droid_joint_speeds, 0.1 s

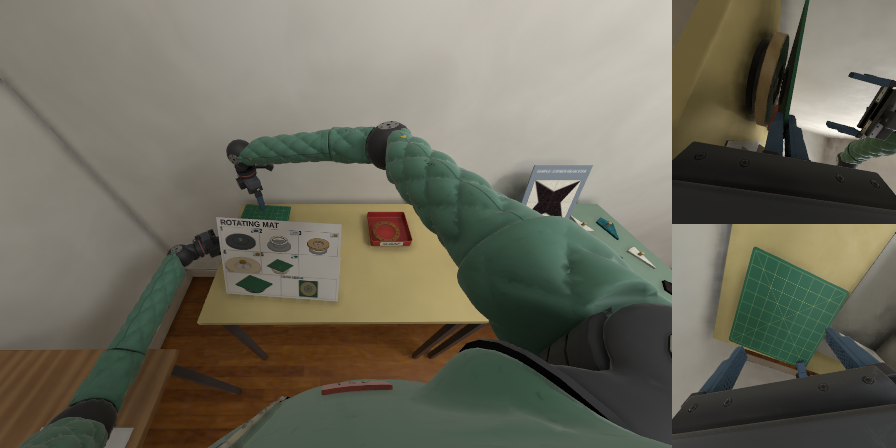R joints 82 8 -99 68 -94 77 129, 886 128 193, 0 0 -100, -93 -38 0, 110. L joints 18 31 -22 77 121 -57 -1, 822 243 71, 37 -93 -10, 5 -9 100, 5. Torso joints 857. Base. Head -14 48. Camera 143 -15 814, 64 -17 -75, -25 -97 1

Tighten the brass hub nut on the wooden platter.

[0.00, 0.00, 0.00, 0.00, 0.00, 0.00, 0.00, 0.00, 0.01, 0.02, -0.02, 0.01, -0.03, 0.02, 0.05, 0.82, 0.000, 0.000, 0.000, 0.00, 0.00, 0.00]
